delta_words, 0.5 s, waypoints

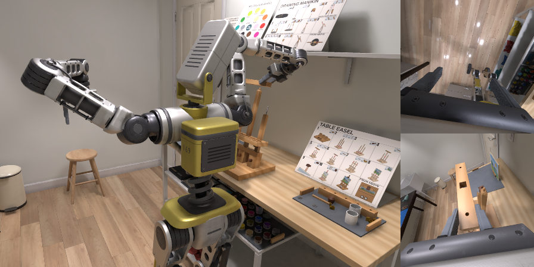R 320 142 1356, -54 58 61, 83 21 52, 36. L -467 283 1082, 0 100 0, 84 0 54, 110. Base. Camera 612, 1 29 96, 100 -3 0

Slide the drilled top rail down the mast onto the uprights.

R right 48 down 12 away 27 tipaway 1 close 36 L left 1 away 1 B500500500
